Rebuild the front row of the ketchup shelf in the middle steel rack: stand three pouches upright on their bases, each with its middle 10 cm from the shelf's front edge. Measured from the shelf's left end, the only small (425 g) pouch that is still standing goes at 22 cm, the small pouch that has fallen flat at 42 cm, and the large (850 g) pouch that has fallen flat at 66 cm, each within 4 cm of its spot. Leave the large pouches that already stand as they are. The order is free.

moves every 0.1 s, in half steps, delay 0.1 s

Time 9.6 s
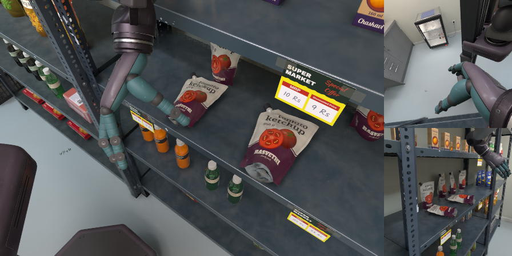C553 R481589311551569449417525451096t515488623i521606624m504606625r487607622l472604602e410508314

hold
Rt500499499i500502499
Rt500492497i500509496m500505498r500503499
Rt498485492i500517490m500513493r500510495l499505497
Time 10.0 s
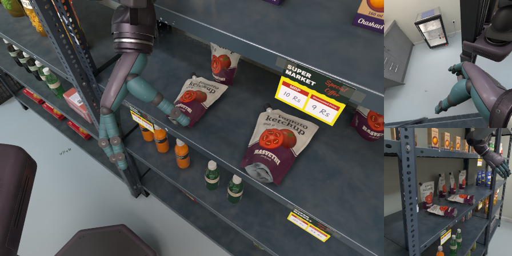C553 R481589311551569449417525451096t515488623i521606624m504606625r487607622l472604602e410508314

Rt499480487i500522484m500520486r500516490l499511492
Rt500483486i500517487m500514488r500516488l498518484
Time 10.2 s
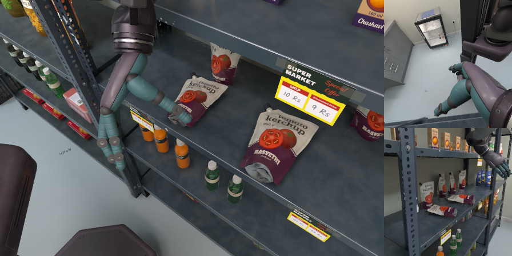C553 R481589311551569449417525451096t514477618i521616620m504615621r487613619l471607601e410508314

Rt500491492i500510490m500510491l499513488
Rt501496495i500504495m500506495r500507493
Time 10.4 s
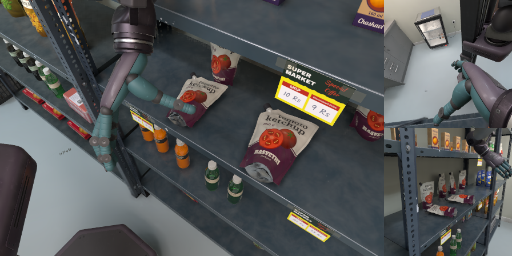C553 R481589311551569449417525451096t514466609i521627610m504625612r487624611l470619591e410508314

Rr500506495l499504495
hold
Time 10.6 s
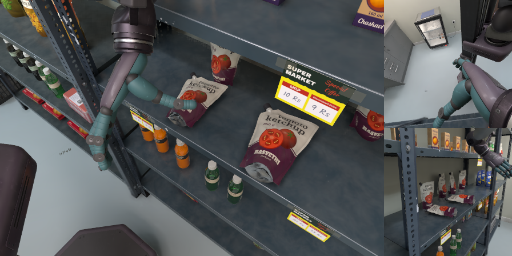C553 R481589311551569449417525451096t515464607i521629607m504629609r487627607l470622587e410508314

R502506499508512488500
R509514501521530470500
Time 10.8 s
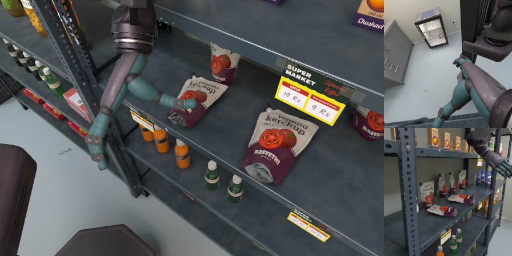C553 R481589311551569449417525451096t515464606i521629607m504630608r487631605l469623585e410508314

R515522501532548455500
R516526502537558447500
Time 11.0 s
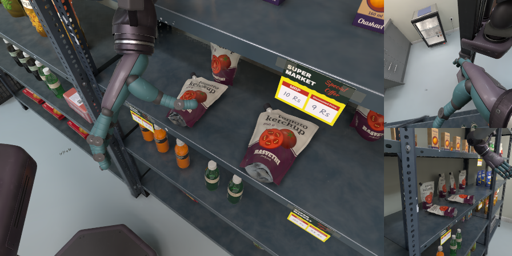C553 R482590311552568448415536461096t515464606i521629607m504630608r487631605l469624585e410508314

R514526503538564449500
R511526502539566451500
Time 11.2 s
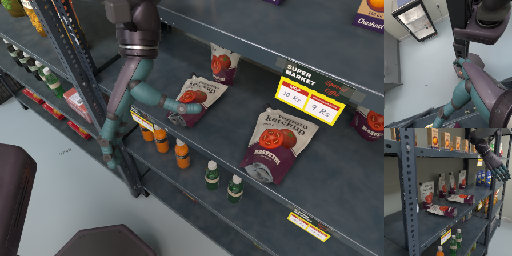C553 R483592311553566447416548475096t515464606i521629607m504630608r487631605l469624585e409508313

R510528503538568453500
R509528501538570455500
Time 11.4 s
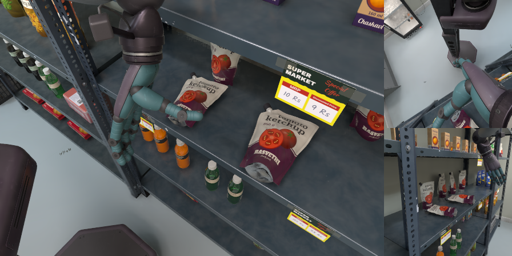C553 R484595312552564443424565503096t515464606i521629607m504630608r487631605l469624585e407507312

R509530501538572459500
R511530500539574461500
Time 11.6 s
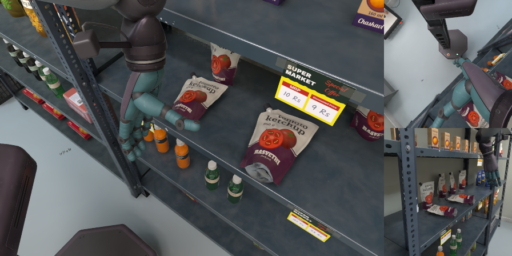C553 R485598312548564440436572525096t515464606i521629607m504630608r487631605l469624585e406507312

R511532500537574464500
R510534498536574467500
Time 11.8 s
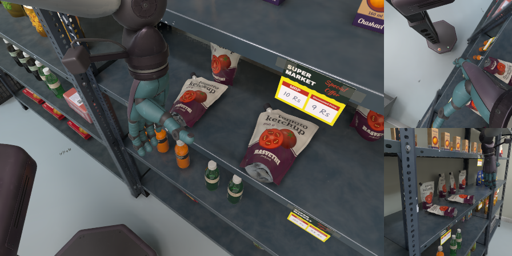C553 R486600312542566437452575546096t515464606i521629607m504630608r487631605l469624585e405507311

R510536498536574467500
R511538496537576468500
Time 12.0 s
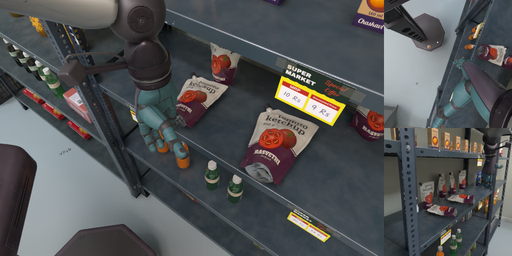C553 R486603311534569436471573563096t515464606i521629607m504630608r487631605l469624585e404506311

R512542493539576468500
R513544490538576466500
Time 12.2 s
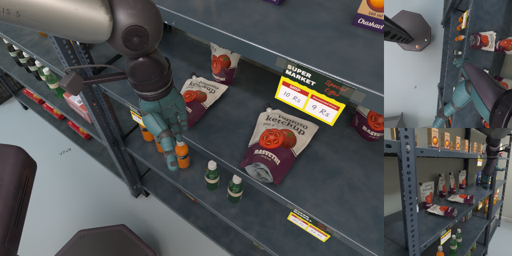C553 R487607311526573437494567574096t515464606i521629607m504630608r487631605l469624585e404506310

R518546491539572463500
R523548487537570458500
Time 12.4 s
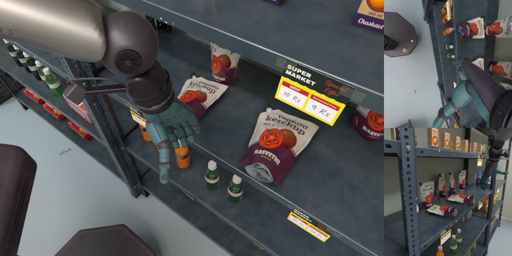C553 R488611310520578440517557580096t515464606i521629607m504630608r487631605l469624585e403506310

R526548485536562454500
R529548487530554450500
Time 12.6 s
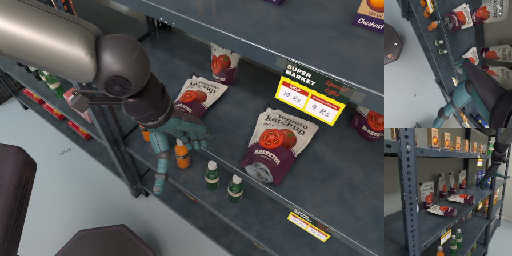C553 R490615310518582445540545580096t515464606i521629607m504630608r487631605l469624585e404506309

R526540490525544447500
R523532493520538447500
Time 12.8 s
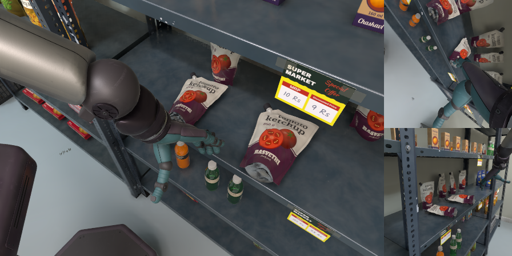C553 R493619309521584450558531575096t515464606i521629607m504630608r487631605l469624585e405506309

R517522500520536447500
R514516508525536447500e527508502
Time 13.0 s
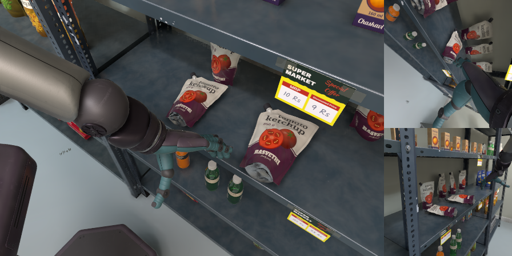C553 R495622308528583452570517569096t515464606i521629607m504630608r487631605l469624585e406507308

R510510515533542453500e531510507
R509506524545550461500
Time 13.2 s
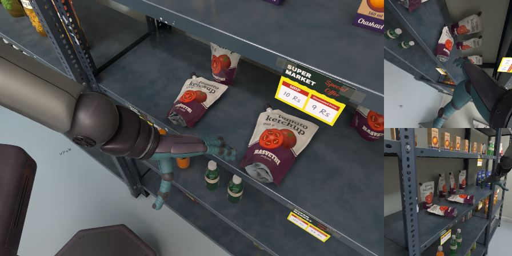C553 R497623309535582454579500562096t515464606i521629607m504630608r487631605l469624585e408507309

R511506528556556472500
R514506531564558483500
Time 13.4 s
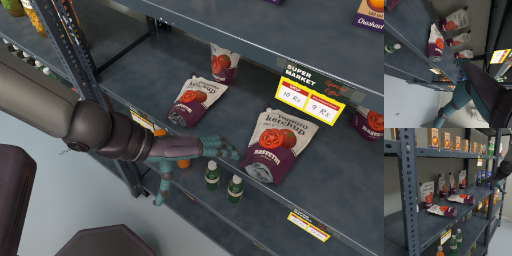C553 R498624311538584460586483548096t515464606i521629607m504630608r487631605l469624585e411508310

R516508535567556491500
R518508536571556496500
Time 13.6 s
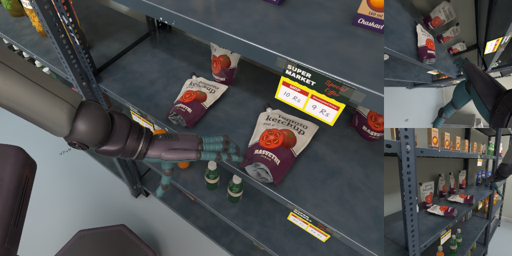C553 R499625314536589471592472529096t515464606i521629607m504630608r487631605l469624585e413509310

R518510540571554500500e523508508
R520510541572554504500
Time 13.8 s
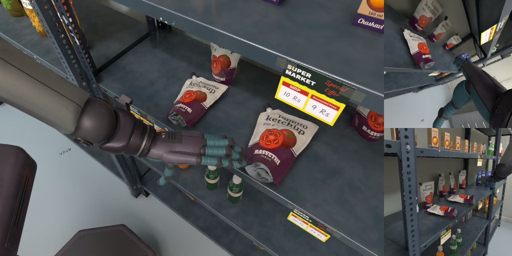C553 R500626318533593484594467507096t515464606i521629607m504630608r487631605l469624585e415510310

R521510548573554506500
R521510550574554508500
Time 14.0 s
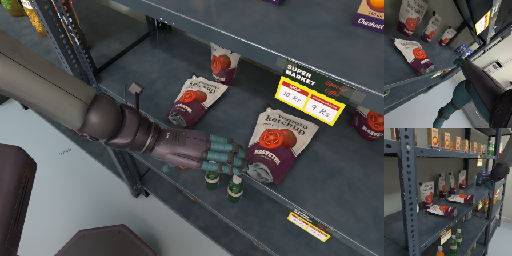C553 R502627322531595499594470485096t515464606i521629607m504630608r487631605l469624585e417511311

R523510553574554508500
R524510557572552508500
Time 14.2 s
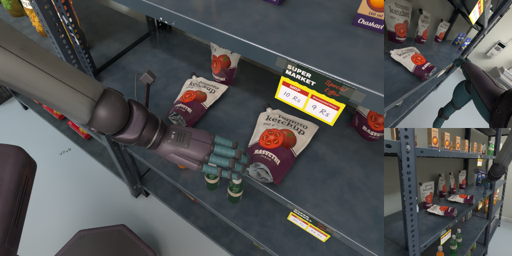C553 R504628327530594515591477464096t515464606i521629607m504630608r487631605l469624585e419512311

R520506546557542508500
R512504530534524506500
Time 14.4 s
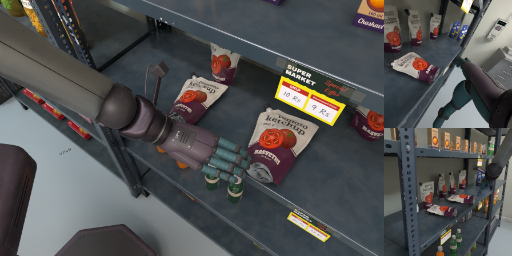C553 R506629332531590530584489447096t515464606i521629607m504630608r487631605l469624585e422513311

hold
hold
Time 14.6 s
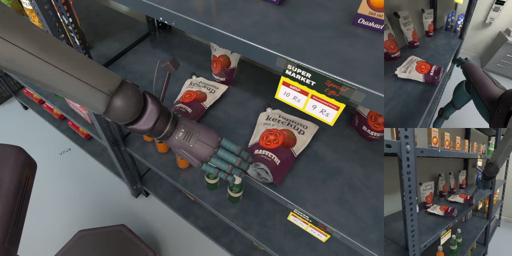C553 R507629335531588536580496441096t515464606i521629607m504630608r487631605l469624585e422513311

R497498499
hold
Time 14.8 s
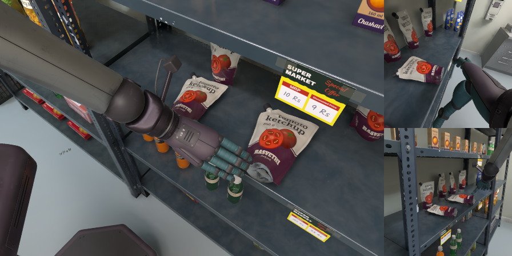C553 R507629335531587537580496441096t515464606i521629607m504630608r487631605l469624585e422513311

hold
hold
R497498499
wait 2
R503502503500502500500
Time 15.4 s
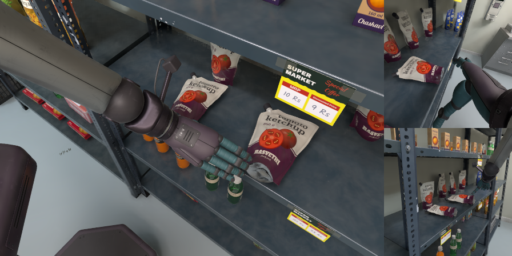C553 R507629335531588537580496441096t515464606i521629607m504630608r487631605l469624585e422513311

R529520519497506503500e531520520
R560540539495510508500e562540544
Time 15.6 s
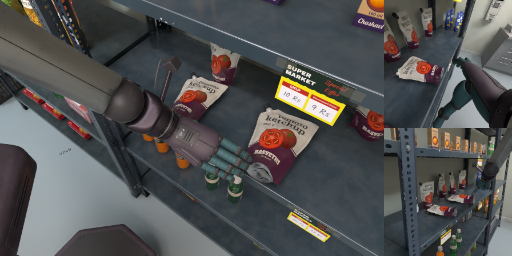C553 R508629336531588536580496440096t515464606i521629607m504630608r487631605l469624585e423514312

R588554549492510512500e583558558
R602556553489506515500e586566556
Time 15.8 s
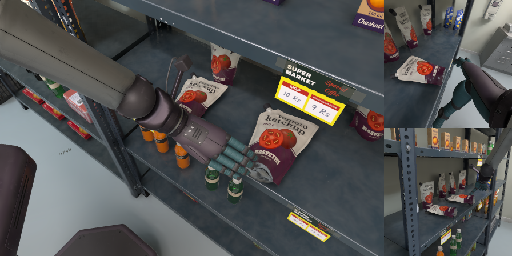C553 R515634340529590533578498437096t515464606i521629607m504630608r487631605l469624585e430518317

R607552544487500516500e586572539
R604542537485494517500e580574518
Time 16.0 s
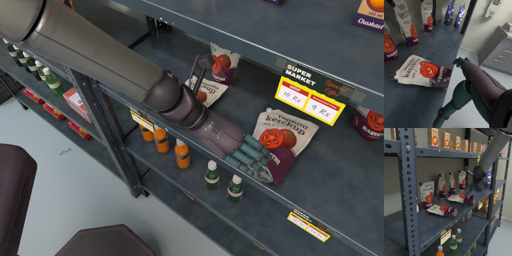C553 R524639344525592530577499437096t515464606i521629607m504630608r487631605l469624585e437524321

R573528523e557554503
hold
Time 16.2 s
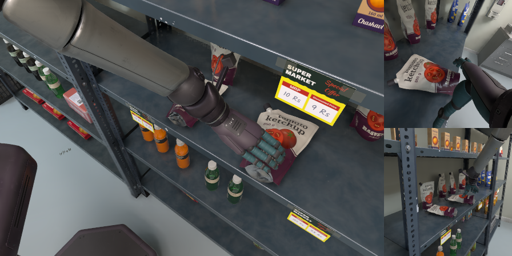C553 R532642346521594527579500438096t515464606i521629607m504630608r487631605l469624585e443530321

hold
hold
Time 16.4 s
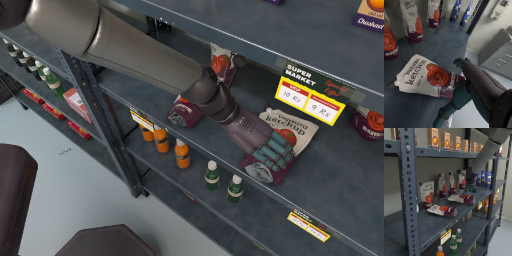C553 R533643347520594526579500439096t515464606i521629607m504630608r487631605l469624585e444531321

R497498499498500501500
hold
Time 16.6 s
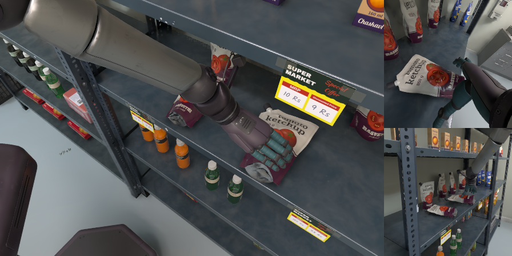C553 R533642347520594526579500439096t515464606i521629607m504630608r487631605l469624585e444531321

hold
hold
